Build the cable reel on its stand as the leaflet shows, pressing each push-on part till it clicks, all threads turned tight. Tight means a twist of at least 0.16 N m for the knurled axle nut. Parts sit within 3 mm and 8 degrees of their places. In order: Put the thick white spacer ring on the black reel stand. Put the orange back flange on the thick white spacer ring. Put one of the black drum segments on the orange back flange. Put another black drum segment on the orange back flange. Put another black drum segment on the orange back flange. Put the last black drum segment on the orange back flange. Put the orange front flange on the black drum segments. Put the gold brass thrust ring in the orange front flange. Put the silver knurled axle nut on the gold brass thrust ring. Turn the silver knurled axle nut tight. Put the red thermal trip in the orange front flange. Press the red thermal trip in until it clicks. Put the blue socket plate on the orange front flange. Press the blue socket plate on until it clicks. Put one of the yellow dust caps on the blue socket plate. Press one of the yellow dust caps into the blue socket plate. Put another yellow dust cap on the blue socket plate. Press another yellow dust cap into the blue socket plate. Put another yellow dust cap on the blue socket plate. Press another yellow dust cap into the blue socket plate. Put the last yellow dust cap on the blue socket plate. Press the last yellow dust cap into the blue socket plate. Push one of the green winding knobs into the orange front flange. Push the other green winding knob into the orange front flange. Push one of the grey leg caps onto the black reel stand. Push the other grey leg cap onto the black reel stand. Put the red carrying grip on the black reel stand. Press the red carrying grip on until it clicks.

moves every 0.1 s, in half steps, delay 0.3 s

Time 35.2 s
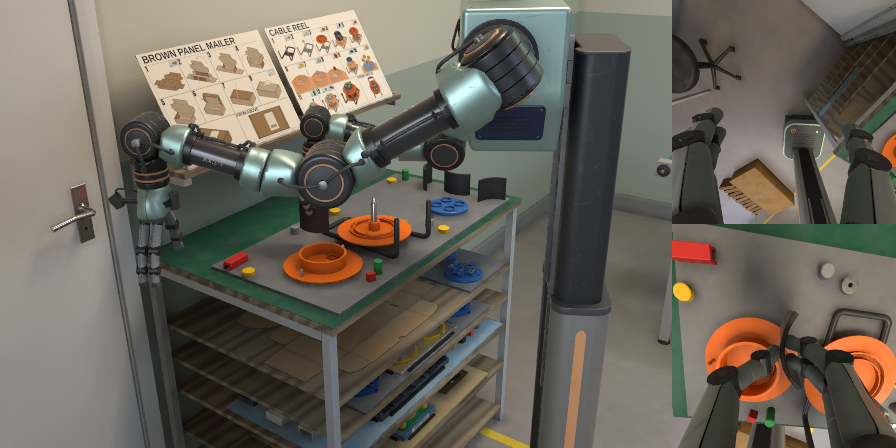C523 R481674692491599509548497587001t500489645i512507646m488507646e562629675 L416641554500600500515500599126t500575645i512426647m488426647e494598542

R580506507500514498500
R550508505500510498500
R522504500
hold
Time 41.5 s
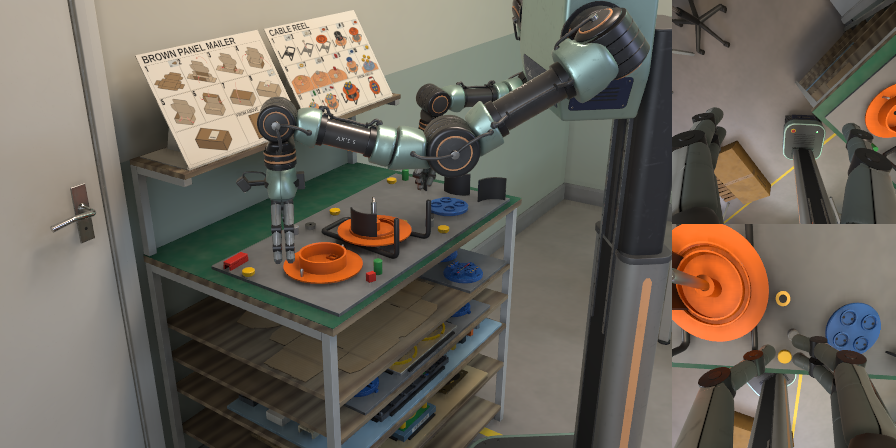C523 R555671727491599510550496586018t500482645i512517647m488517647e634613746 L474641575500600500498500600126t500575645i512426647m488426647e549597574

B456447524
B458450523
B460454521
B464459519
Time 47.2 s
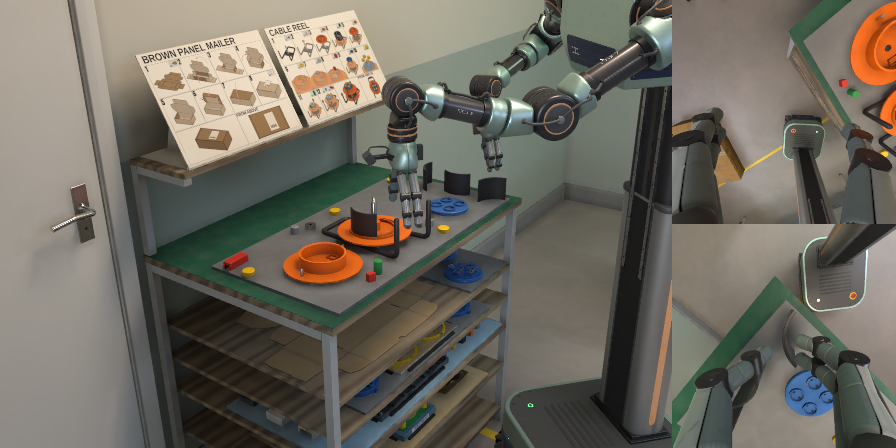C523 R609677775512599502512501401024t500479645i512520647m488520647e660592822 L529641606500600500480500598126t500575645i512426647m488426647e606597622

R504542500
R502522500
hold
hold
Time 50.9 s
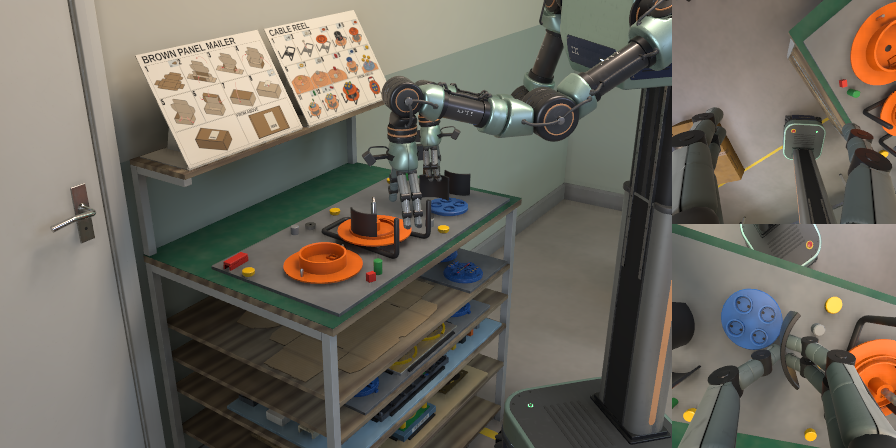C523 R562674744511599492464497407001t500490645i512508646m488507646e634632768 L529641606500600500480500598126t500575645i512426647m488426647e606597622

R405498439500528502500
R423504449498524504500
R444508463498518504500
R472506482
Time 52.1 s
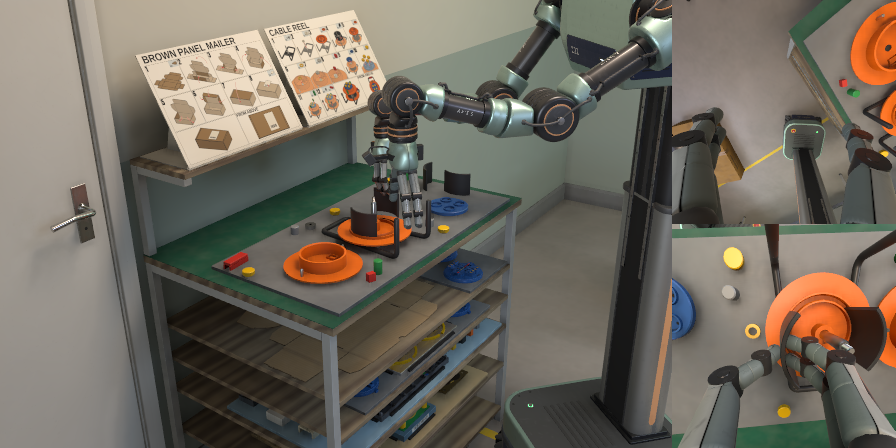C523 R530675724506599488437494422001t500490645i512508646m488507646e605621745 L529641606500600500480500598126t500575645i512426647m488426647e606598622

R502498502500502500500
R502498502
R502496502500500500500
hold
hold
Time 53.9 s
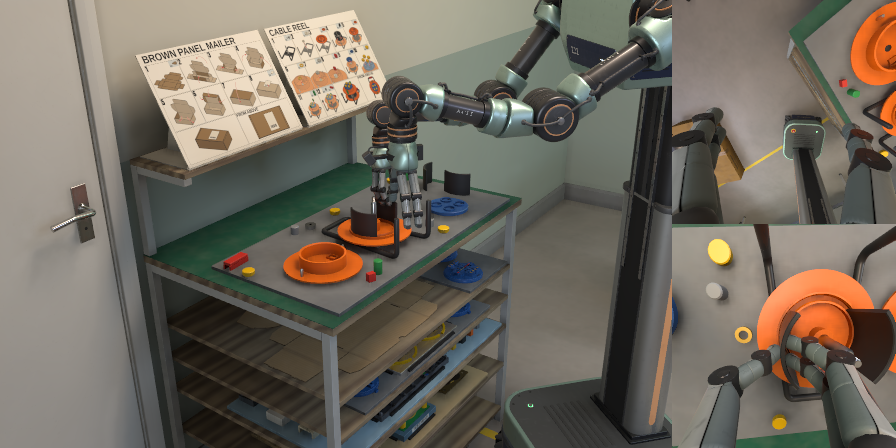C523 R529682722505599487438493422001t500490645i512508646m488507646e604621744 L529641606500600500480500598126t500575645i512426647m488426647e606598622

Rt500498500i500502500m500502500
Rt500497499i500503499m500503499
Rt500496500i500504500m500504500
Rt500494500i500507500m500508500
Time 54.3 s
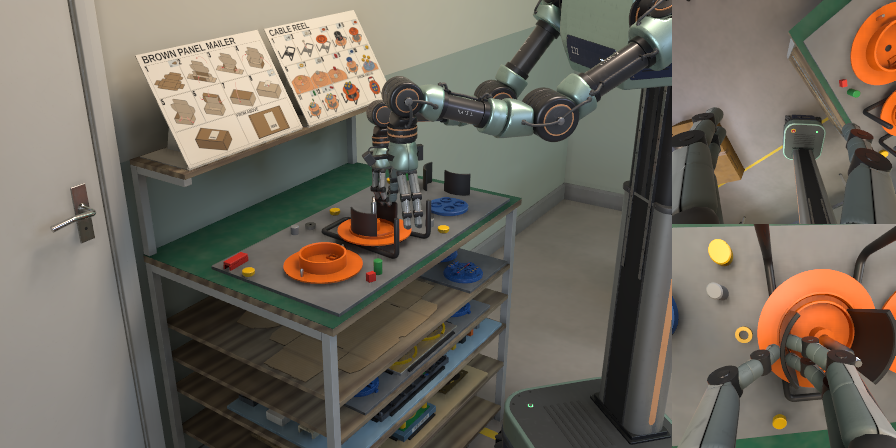C523 R529682722505599487438493422004t500488646i512509647m488508647e604621744 L529641606500600500480500598126t500575645i512426647m488426647e606598622

R502498500t500496500
Rt500498500
hold
R502494500
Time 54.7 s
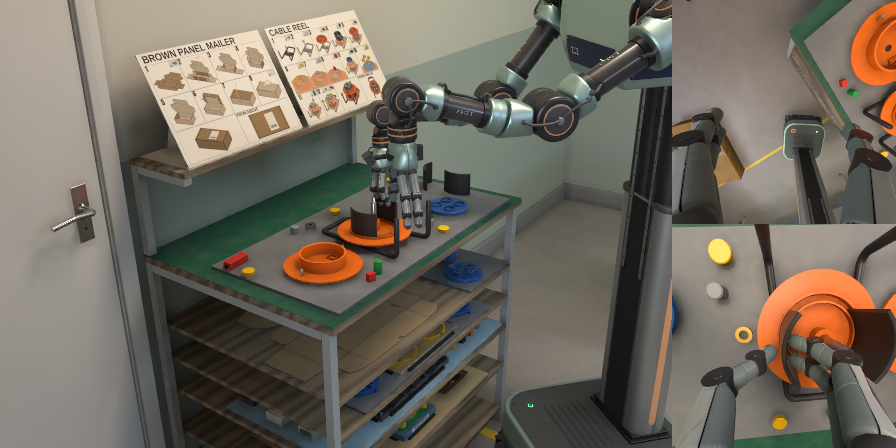C523 R529682722505599487438493422014t500483645i512515646m488514647e604621744 L529641606500600500480500598126t500575645i512426647m488426647e606598622

R504470502
R510450510
R530458532502498500500
R553482559502496498500t500497500i500503500m500503500
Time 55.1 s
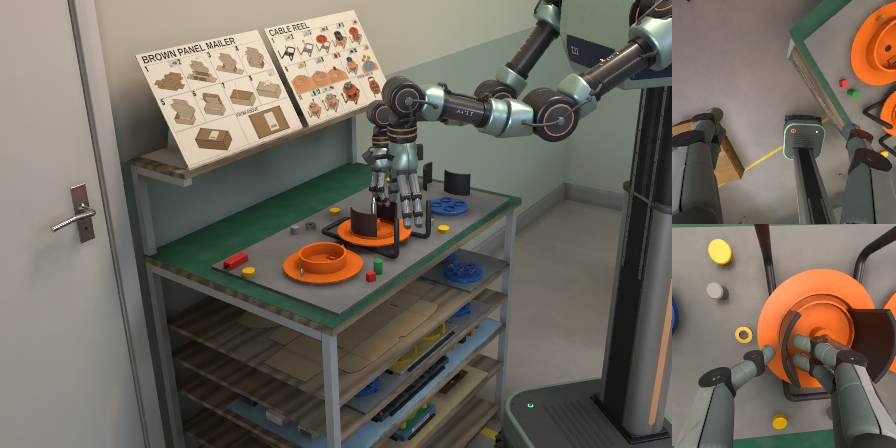C523 R529681722505599487438493422018t500482645i512517647m488517647e604621744 L529641606500600500480500598126t500575645i512426647m488426647e606598622

R573494581
R583498593502498498500
R585498597502496498500
R587500599502496496500
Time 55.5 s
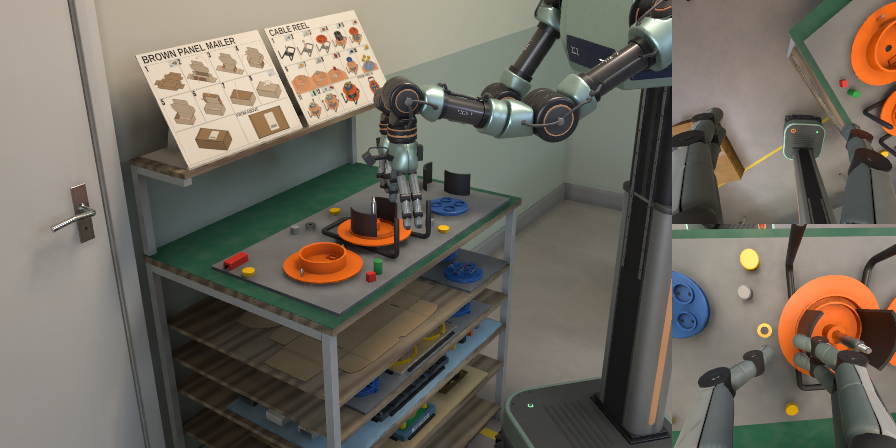C523 R536674730506599488439494421021t500481645i512518647m488518647e610624749 L529641606500600500480500598126t500575645i512426647m488426647e606598622

R585500597502496496500
R587500599502496498500
R585498597502496498500
R585498597502496498500
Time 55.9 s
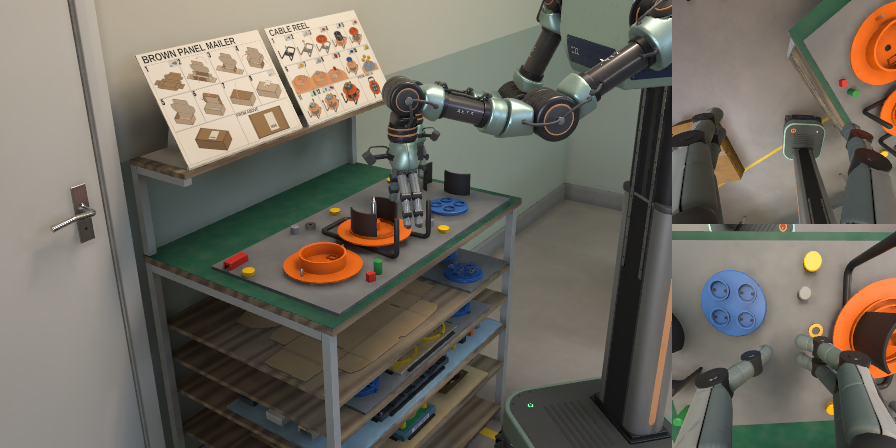C523 R554674751507599490441496420024t500479645i512520647m488520647e625629769 L529641606500600500480500598126t500575645i512426647m488426647e606598622

R581498591502496498500
R577498585502498498500
R567504575502498498500
R557514563502496498500
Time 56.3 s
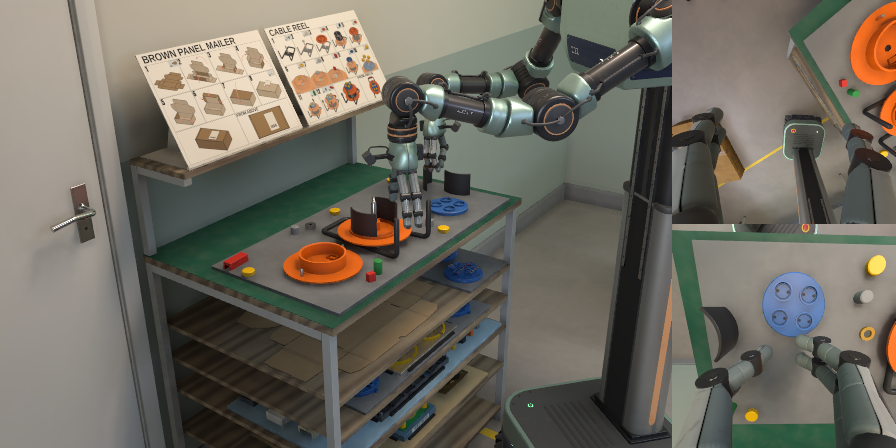C523 R571674771508599492443498418024t500479645i512520647m488520647e640620798 L529641606500600500480500598126t500575645i512426647m488426647e606597622

R537516540
R518508518
hold
hold
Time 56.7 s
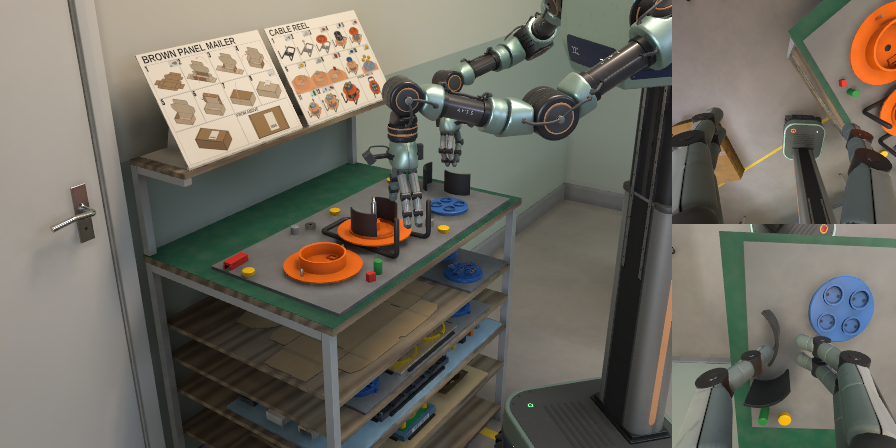C523 R584677786510599493445500416024t500479645i512520647m488520647e647595821 L529641607500600500480500598126t500575645i512426647m488426647e606597622

hold
R502500500
R502524498
R502548496
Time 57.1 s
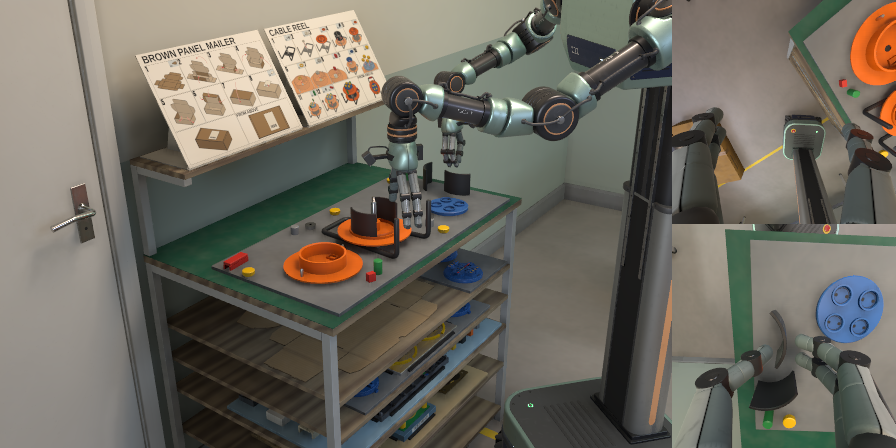C523 R585677787510599493445500416024t500479645i512520647m488520647e647591823 L529641606500600500480500598126t500575645i512426647m488426647e606597622

R504552494500500498500
R502540498
R502522498
hold
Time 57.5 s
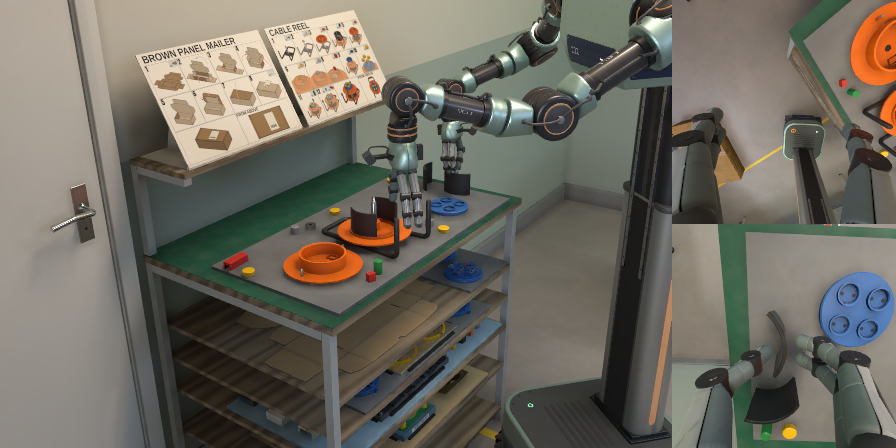C523 R585684787510599493445500416024t500479645i512520647m488520647e650599818 L529641607500600500480500598126t500575645i512426647m488426647e606597622

hold
Rt500504500i500496500m500495500
Rt500505500i500495500
R502498500i500495500m500494500
Rt500505500i500495500m500494500
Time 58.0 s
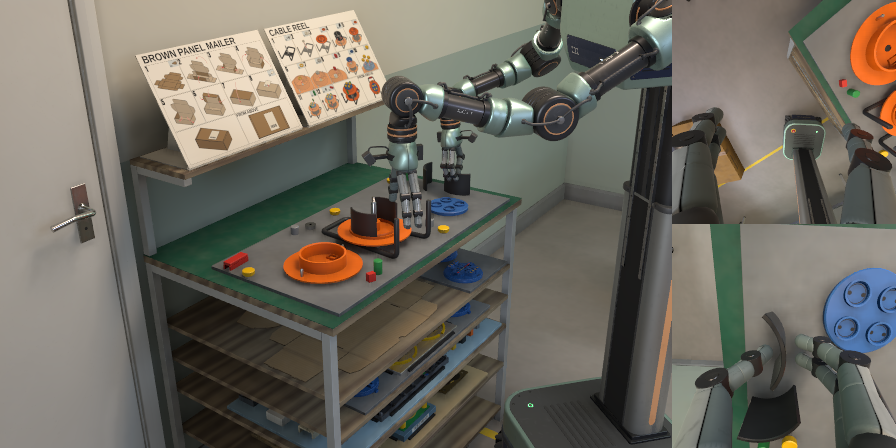C523 R585688787511599493445500416024t500479645i512520647m488520647e651606813 L529641606500600500480500598126t500575645i512426647m488426647e606597622

Rt500505500i500495500m500494500
Rt500505500i500495500m500494500
Rt500505500i500495500m500494500
Rt500505500i500495500m500494500
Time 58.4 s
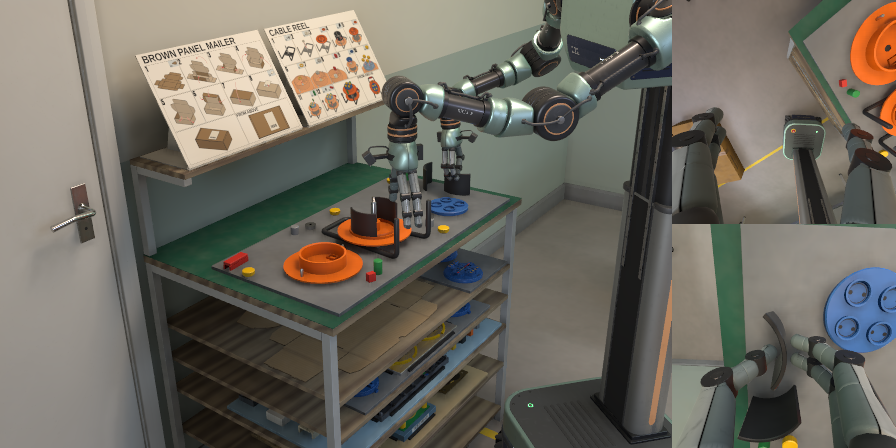C523 R585689787511599493445500416013t500484645i512515647m488514647e651606813 L529641606500600500480500598126t500575645i512426647m488426647e606597622

Rt500505500i500495500
Rt500501500i500499500m500498499
Rt500507497i500495498m500494497
Rt500513493i500490495m500489494
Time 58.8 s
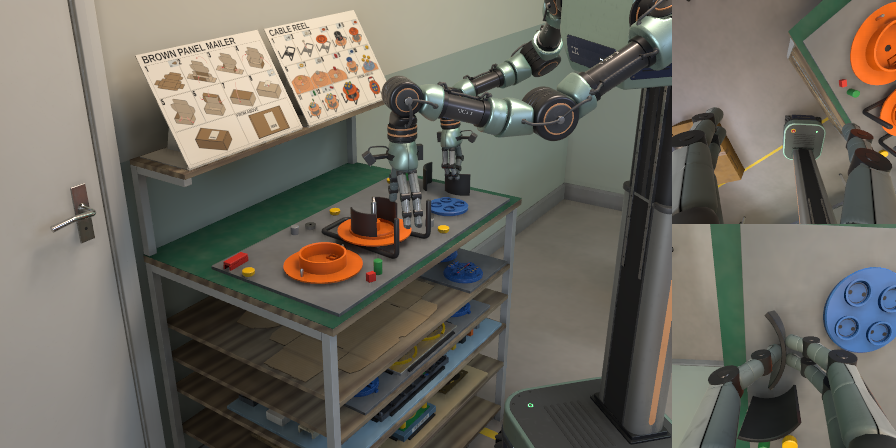C523 R585688787511599493445500416002t500490646i512509647m488508647e651606813 L529641606500600500480500598126t500575645i512426647m488426647e606597622

Rt500517491i500487494m500486493
hold
Ri500487494m500486494
hold
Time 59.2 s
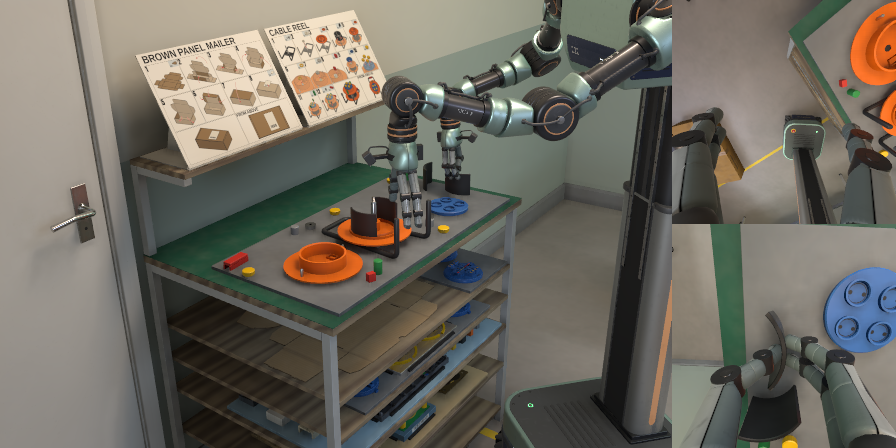C523 R585689787511599493445500416000t500491645i512508647m488506647e651606813 L529641606500600500480500598126t500575645i512426647m488426647e606597622

hold
hold
hold
R502496498
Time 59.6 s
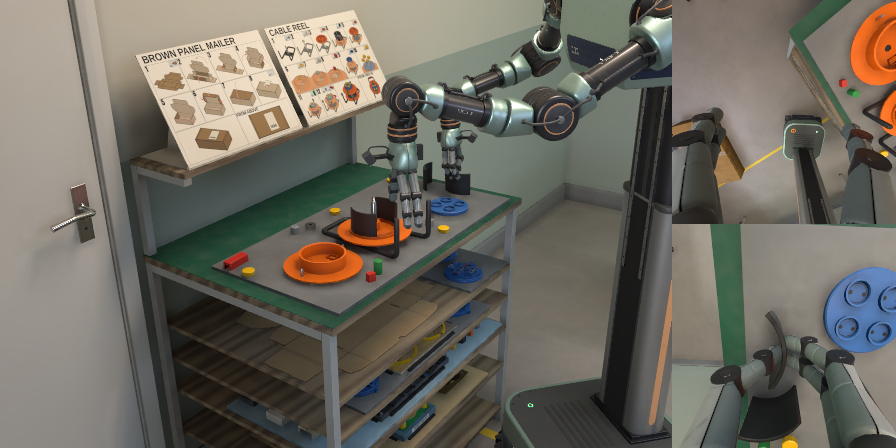C523 R585689787511599493445500416000t500492645i512507646m488506647e651606813 L529641606500600500480500598126t500575645i512426647m488426647e606597622

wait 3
R494480492500506500500
R480462482500514502500
R454450461500530502500
R431448445500546500500
R413452437498556500500
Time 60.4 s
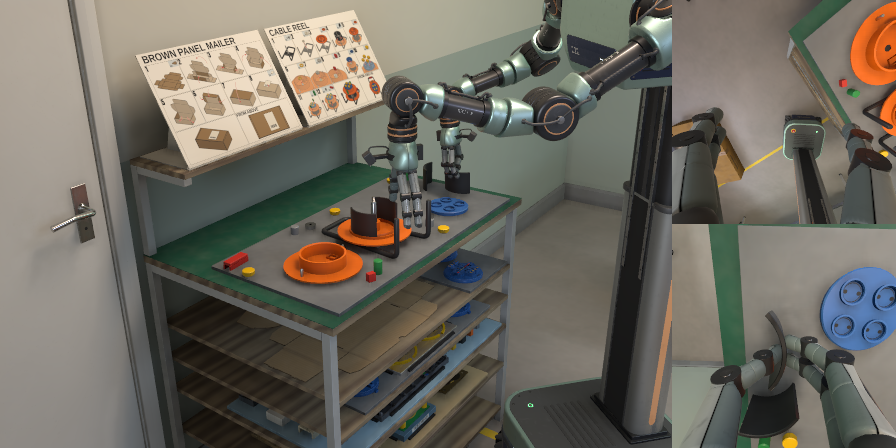C523 R584686786510599493443500418000t500492645i512507646m488506647e651606814 L529641606500600500480500598126t500575645i512426647m488426647e606597622

R405460443498556502500
R397474453500554502500
R390486463500552502500
R386492467500552502500
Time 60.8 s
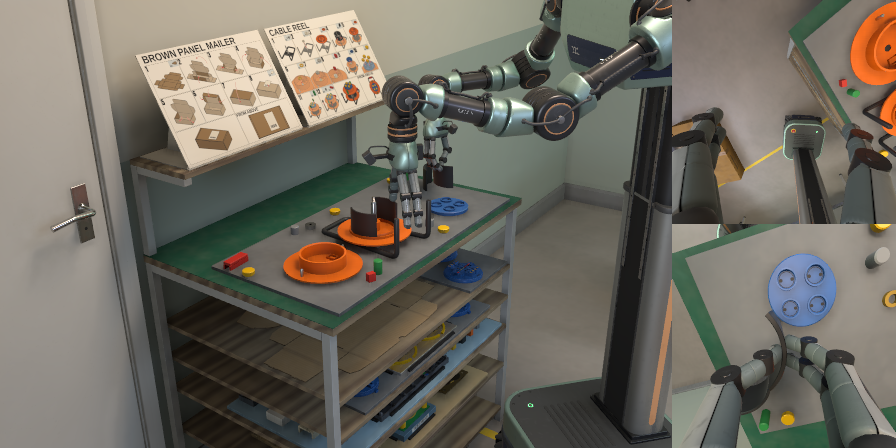C523 R568676775507599489419499441000t500492645i512507646m488506647e642614806 L529641606500600500480500598126t500575645i512426647m488426647e606597622

R390496469500550502500
R391498459500552504500
R399498447502554504500
R405496431502556504500
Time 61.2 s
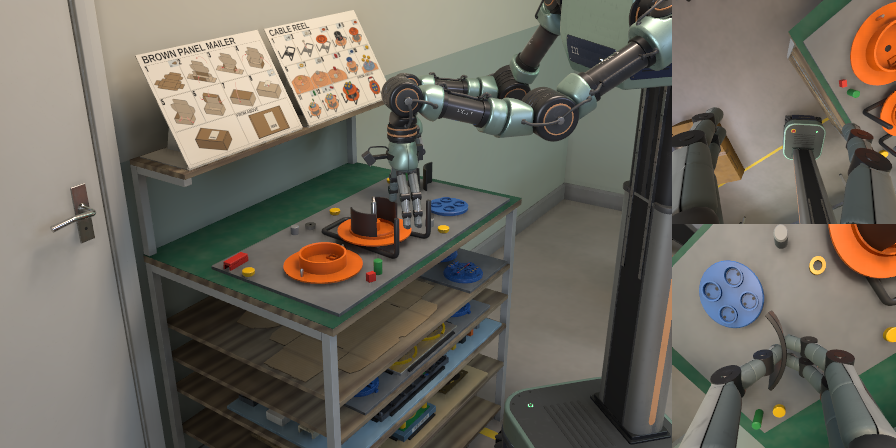C523 R544674767502599487403499476000t500492645i512507646m488506647e625622788 L529641606500600500480500598126t500575645i512426647m488426647e606597622

R417496419502554504500
R431498405502552504500
R441498397500552504500
R449496393500552504500
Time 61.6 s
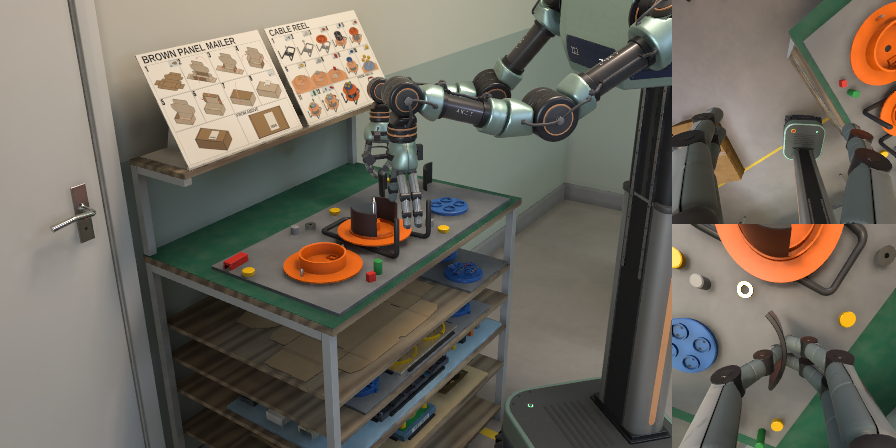C523 R523674755496599488401497515000t500492645i512507646m488506647e607620770 L529641606500600500480500598126t500575645i512426647m488426647e606598622

R455498397502548502500
R465502412502540502500
R475506436500530502500
R488506466500516502500
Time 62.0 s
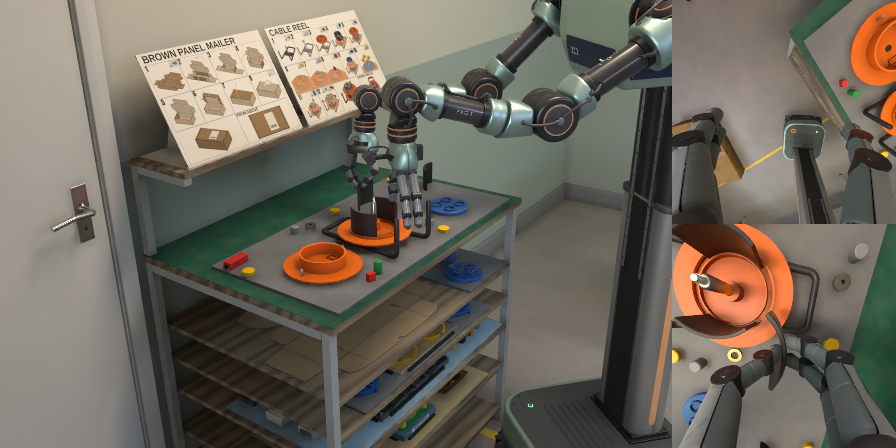C523 R510674733490599491414496550000t500492645i512507646m488506647e596615751 L529641606500600500480500598126t500575645i512426647m488426647e606598622

R498500490
hold
hold
hold
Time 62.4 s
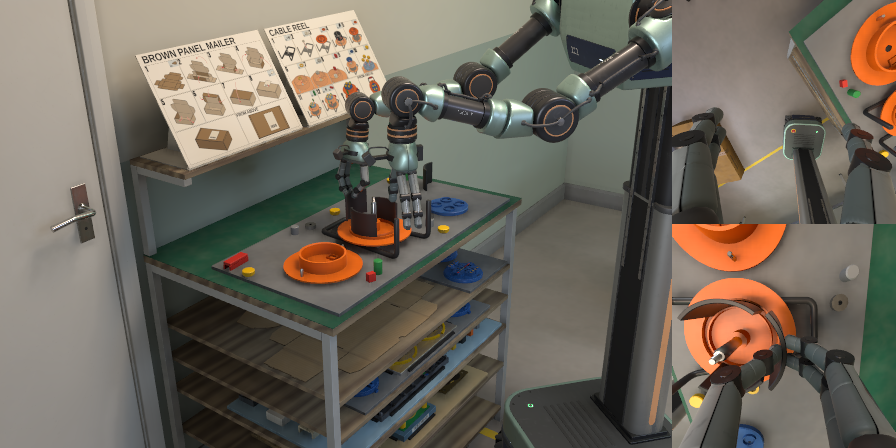C523 R505676721488599494424495565000t500492645i512507646m488506647e590607740 L529641606500600500480500598126t500575645i512426647m488426647e606598622

hold
R508508496500494500500
R514516494502488500500
R518516492502490498500
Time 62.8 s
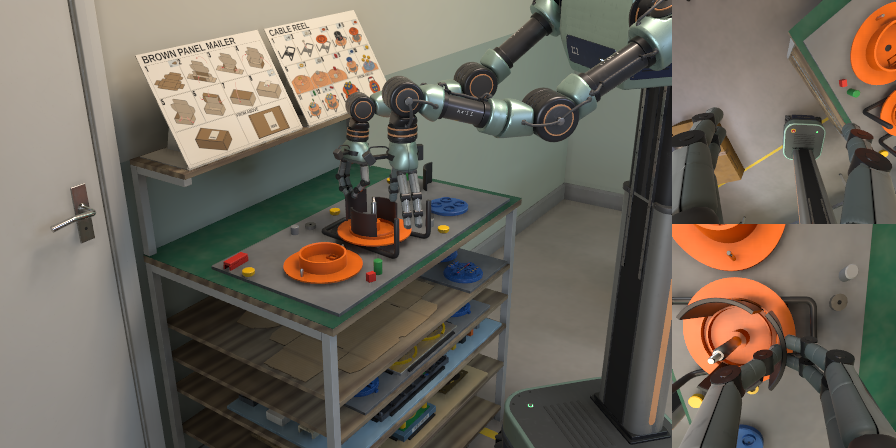C523 R505676722488599494424495565000t500492645i512507646m488506647e590607740 L529641606500600500480500598126t500575645i512426647m488426647e607598622

R514512494
R510514496
R506516498
hold
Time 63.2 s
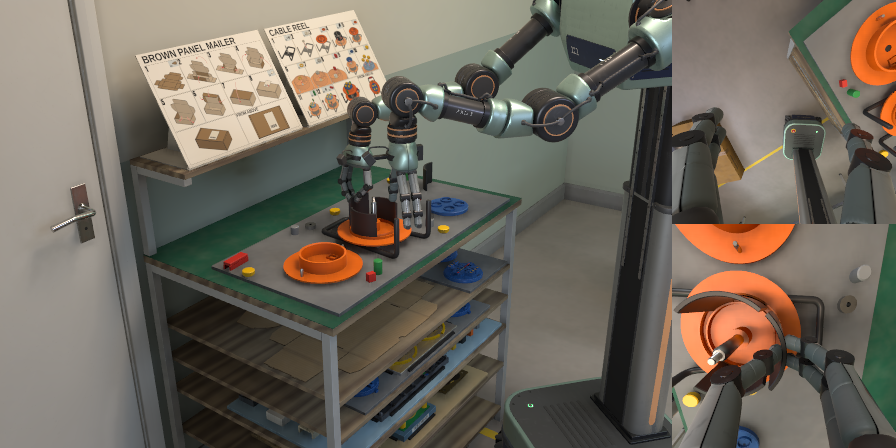C523 R507679721489599494420495560000t500492645i512507646m488506647e591608740 L529641606500600500480500598126t500575645i512426647m488426647e606598622

hold
hold
hold
hold
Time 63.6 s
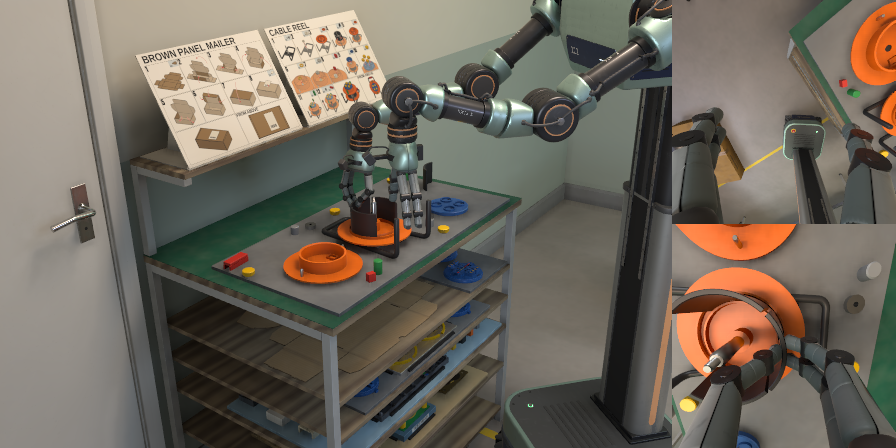C523 R507682720489599494420495560000t500492645i512507646m488506647e591608739 L529641606500600500480500598126t500575645i512426647m488426647e606598622

hold
R506498502
hold
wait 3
Rt500508496i500493497m500493497
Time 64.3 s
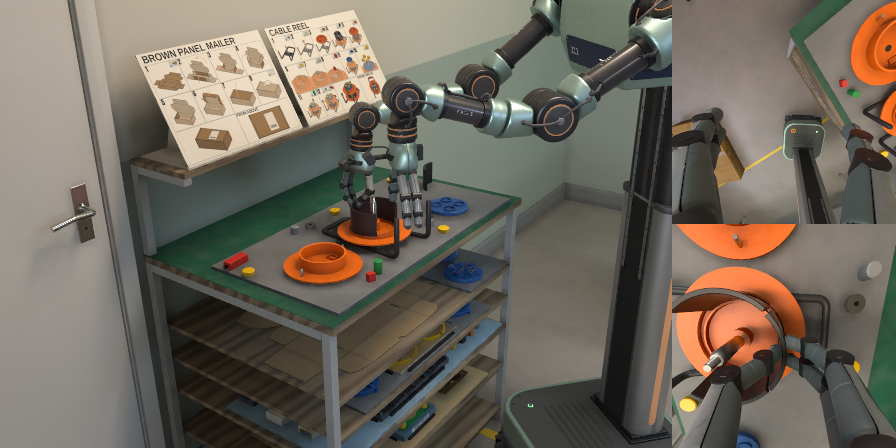C523 R507682720489599494420495560000t500492645i512507646m488506647e591608739 L529641606500600500480500598126t500575645i512426647m488426647e606598622

Rt500501500i500499500m500499500
Rt500499500i500502500m500501500
Rt500498500i500503500m500503500
Rt500497499i500504499m500504499
Rt500492500i500507500m500510500
Rm500509500
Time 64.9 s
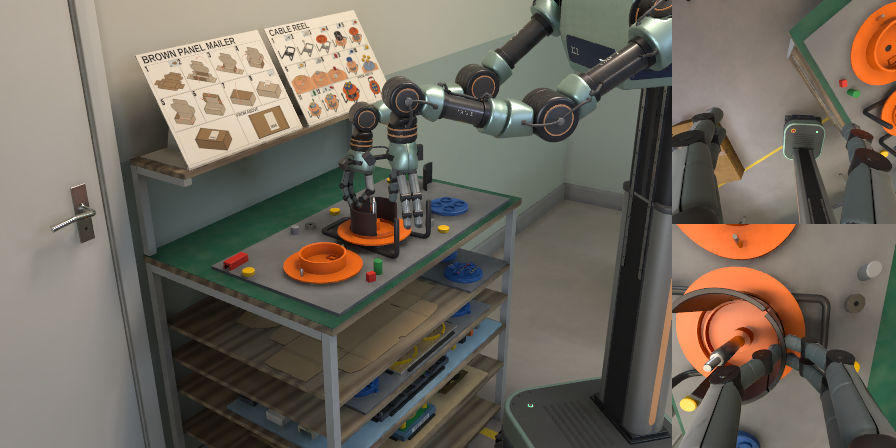C523 R507682720489599494420495560001t500490646i512509647m488507648e591608739 L529641606500600500480500598126t500575645i512426647m488426647e606598622

Rm500506500
Ri500502500
hold
R506484504
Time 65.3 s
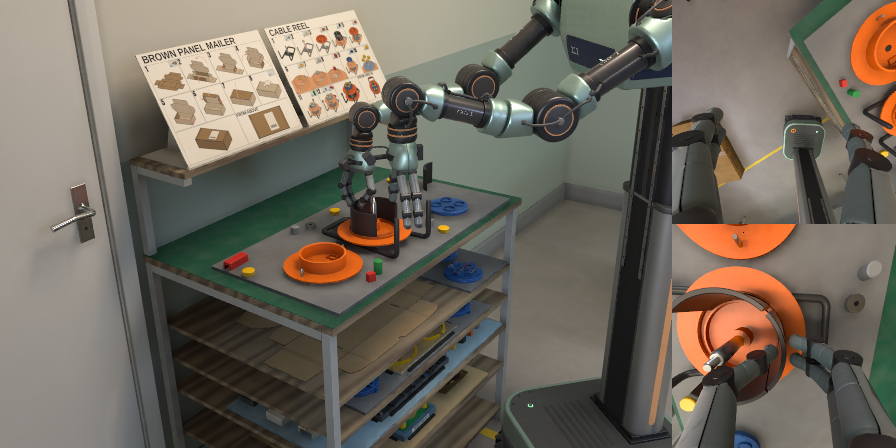C523 R507682720489599494420495560014t500484645i512515647m488515647e591608739 L529641606500600500480500598126t500575645i512426647m488426647e606598622

R512462512500498500500
R526448536502496500500
R545450565502492498500
R561462591502490496500t500497500i500503500m500503500
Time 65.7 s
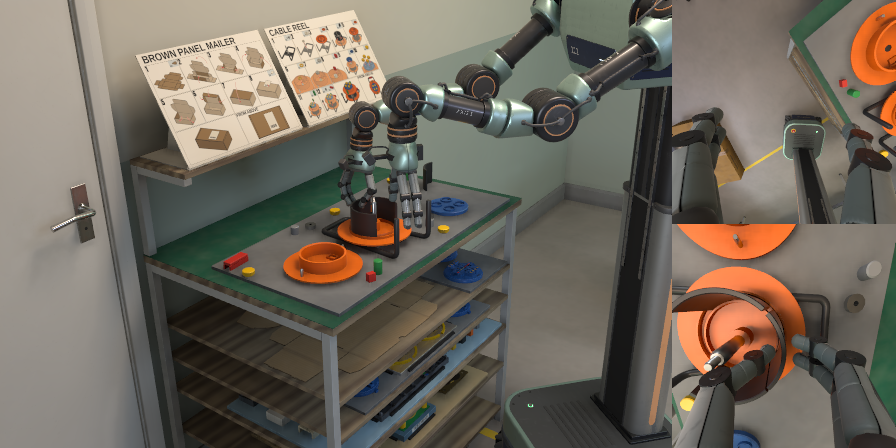C523 R508681721489599494420495560018t500482646i512516647m488517647e591609740 L529641606500600500480500598126t500575645i512426647m488426647e606598622

R569480603502488496500
R571494609502488496500i500503500
R569500607502490494500
R571500607502490494500
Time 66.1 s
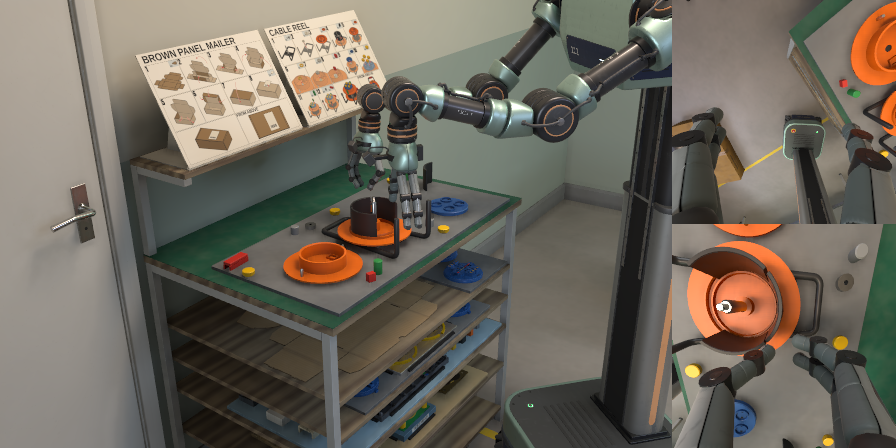C523 R515671732490599495417495556019t500481646i512517647m488518647e600618748 L529641606500600500480500598126t500575645i512426647m488426647e606598622

R573498609502488496500
R571498607502488496500
R571498607502488496500
R569498603502490496500
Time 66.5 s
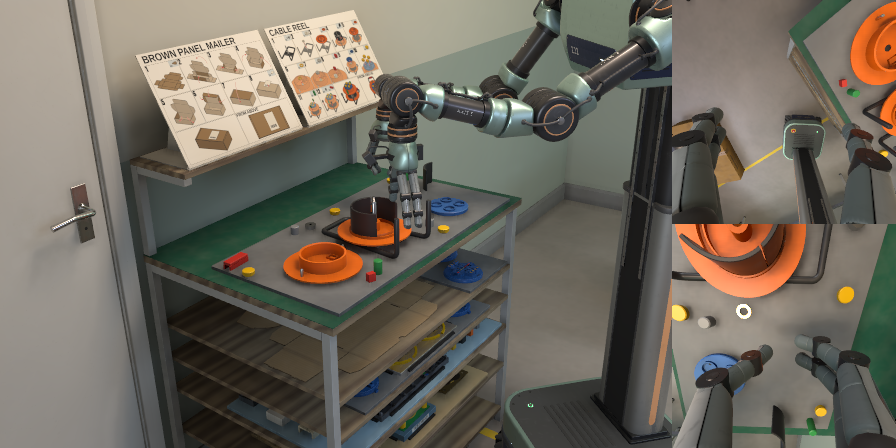C523 R530671755494600496413497549024t500479646i512520647m488520647e612624768 L529641606500600500480500598126t500575645i512426647m488426647e606598622

R571498605504490496500
R571502603504488496500
R573510607502488496500
R565518597502490496500
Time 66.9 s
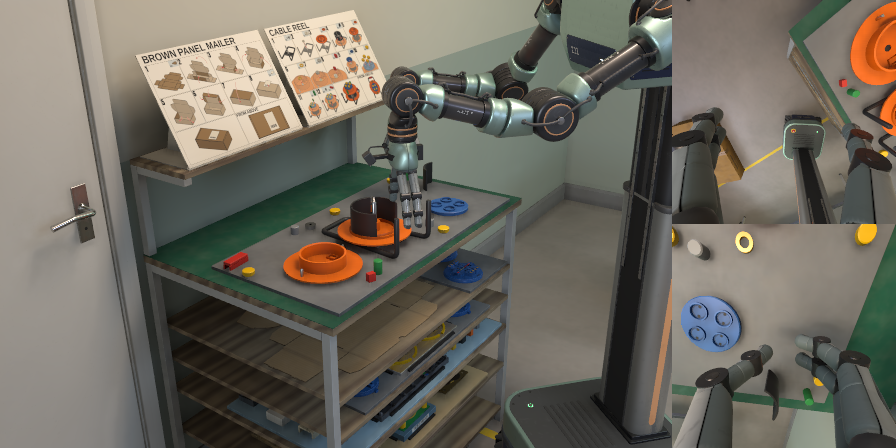C523 R544671778496600497409498541024t500479646i512520647m488520647e625619793 L529641606500600500480500598126t500575645i512426647m488426647e606598622

R557528585502490498500
R541528559502492498500
R522514526
hold
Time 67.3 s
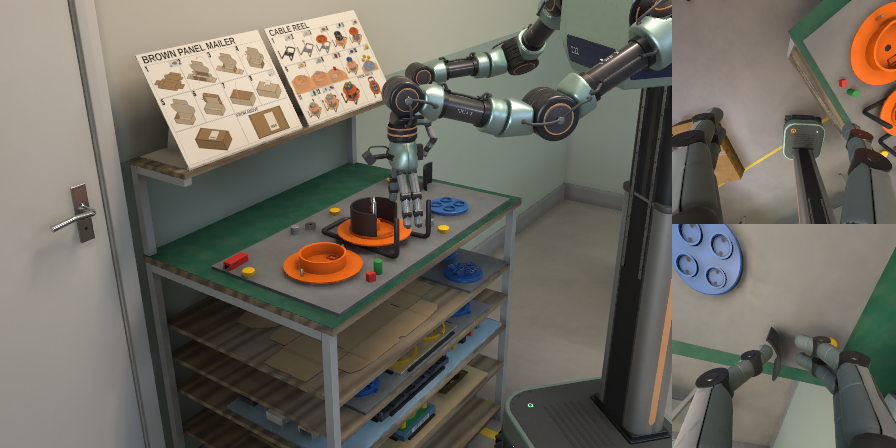C523 R559673799499600499406500534024t500479646i512520647m488520647e637603815 L529641607500600500480500598126t500575645i512426647m488426647e606597622

hold
hold
hold
hold
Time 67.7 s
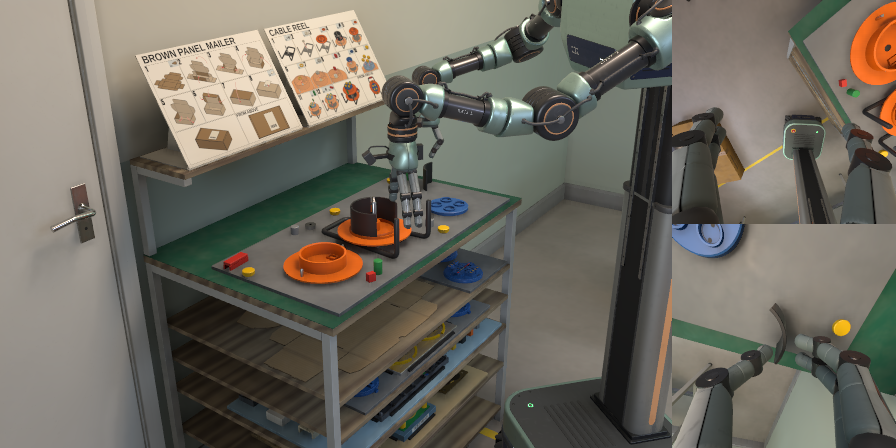C523 R564677807500600500405500530024t500479646i512520647m488520647e640597819 L529641606500600500480500598126t500575645i512426647m488426647e606597622

R502524500500502500500
R502550498
R502554496
R502540498
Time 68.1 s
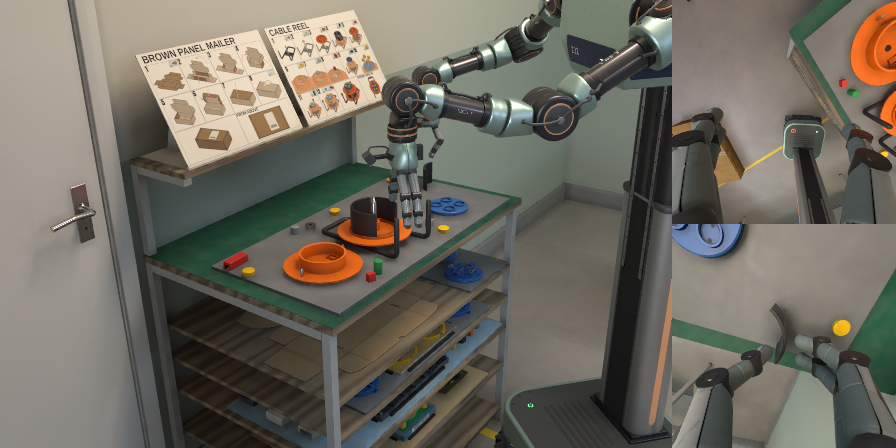C523 R564677807500600500405500530024t500479646i512520647m488520647e640597819 L529641606500600500480500598126t500575645i512426647m488426647e606597622

R502520498
hold
hold
Rt500505500i500496500m500495500
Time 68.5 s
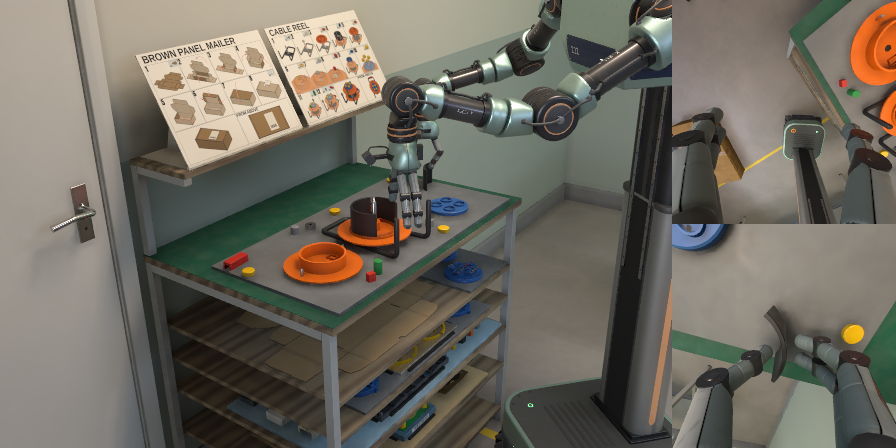C523 R564688807500600499405501531024t500479646i512520647m488520647e640606813 L529641606500600500480500598126t500575645i512426647m488426647e606597622

Ri500495500m500494500
Rt500505500i500495500m500494500
Rt500505500i500495500m500494500
Rt500505500i500495500m500494500
Rt500505500i500495500m500494500
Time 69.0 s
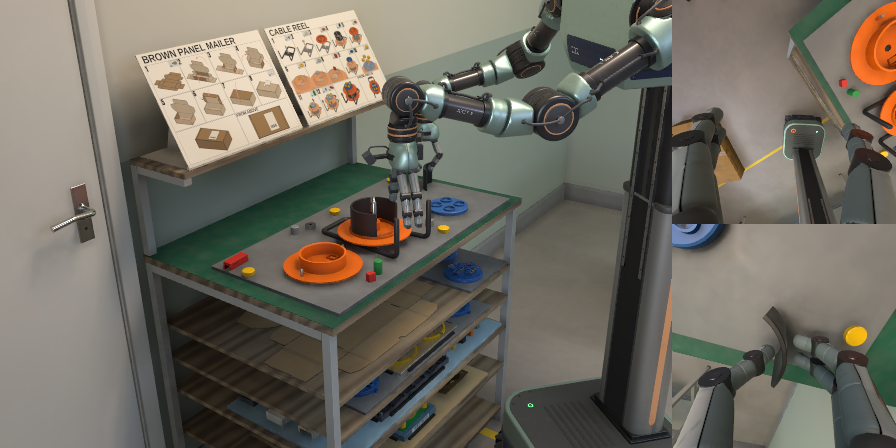C523 R564689807500600500405500531018t500482646i512517647m488517647e640607812 L529641606500600500480500598126t500575645i512426647m488426647e606597622

Rt500505500i500495500m500494500
Rt500505500i500495500m500494500
Rt500505500i500495500
Rt500503498i500498499m500496498
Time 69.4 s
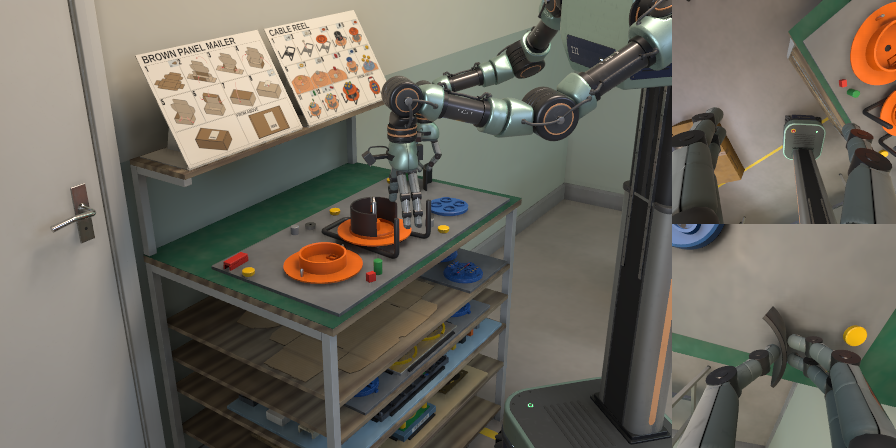C523 R564689807500600500405500531006t500488646i512512647m488510647e640607812 L529641606500600500480500598126t500575645i512426647m488426647e606597622

Rt500509495i500493497m500492496
Rt500515491i500489494m500487493
Rt500517491i500487494m500486493
hold
